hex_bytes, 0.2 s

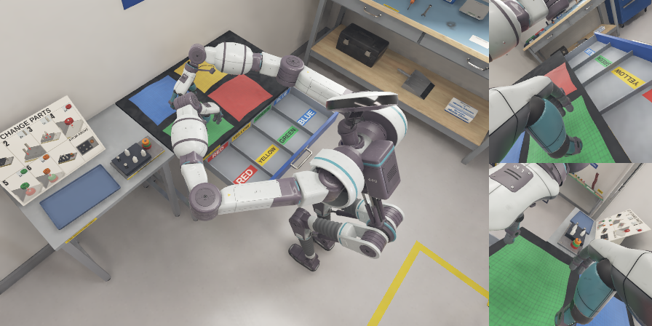R -216 1217 1124, -1 100 0, -67 -1 -75, 91, tips 22 2 153, 30 113 155, 6 114 154. L -83 1241 1007, 0 100 1, -67 1 -74, 58, tips 21 -19 153, 30 -97 155, 5 -97 154. Base. Camera 2158, 6 84 54, 100 -7 0

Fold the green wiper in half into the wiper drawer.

81180E8A28008008006388008577FF7FF7A57FE8017A78007F78088717FF8017F27FF800800800800800800800800800800800800
